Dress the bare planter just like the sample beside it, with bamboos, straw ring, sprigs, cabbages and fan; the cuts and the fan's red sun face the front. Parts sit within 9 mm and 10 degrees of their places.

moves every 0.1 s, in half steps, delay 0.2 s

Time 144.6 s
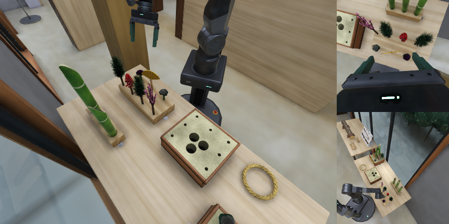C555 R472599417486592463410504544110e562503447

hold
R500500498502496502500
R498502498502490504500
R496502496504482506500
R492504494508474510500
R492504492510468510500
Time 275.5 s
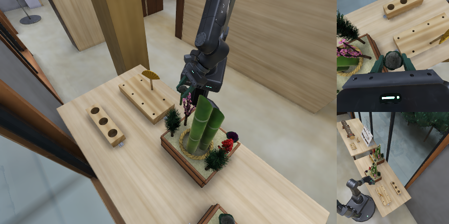C555 R520629365447581477460500592050e555504431

R560500447500482500500
R539512468500488498500
R519516485500494498500
R506512496
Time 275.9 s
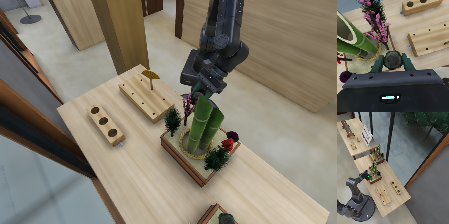C555 R534628352451582470448500585050e557505426

R502504498500498500500
hold
hold
R498508502
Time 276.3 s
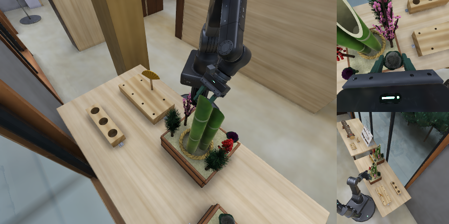C555 R535630351452582469446500584050e557505424

R496516504
R498520504
R500520502
R500526500
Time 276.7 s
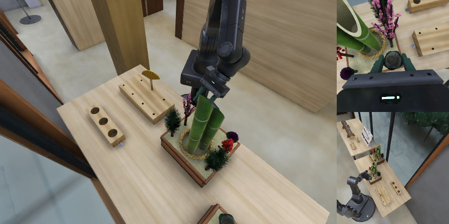C555 R535632351452582469446500584050e557506421

R500534502
R500544502
R500552502
R500546500
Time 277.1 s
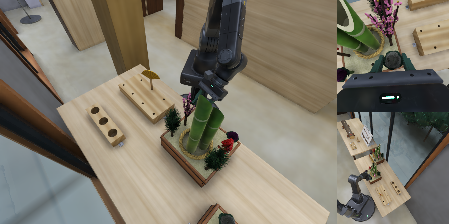C555 R535639351452582469446500584050e557508413

R500534502
R500518502
hold
hold
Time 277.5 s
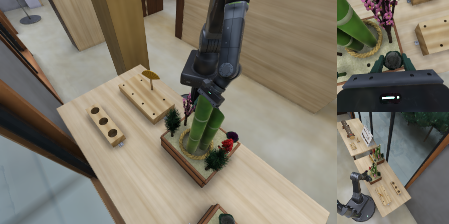C555 R535648351452582469446500584050e557512403

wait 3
R498498502
hold
hold
R500498502500500500510
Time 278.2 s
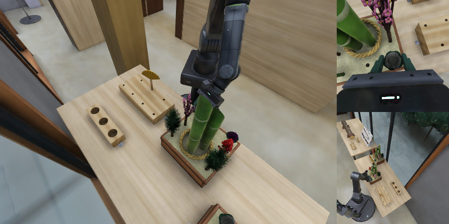C555 R535648351452582469446500584050e557512404

hold
R500500502
R500500502
hold
hold
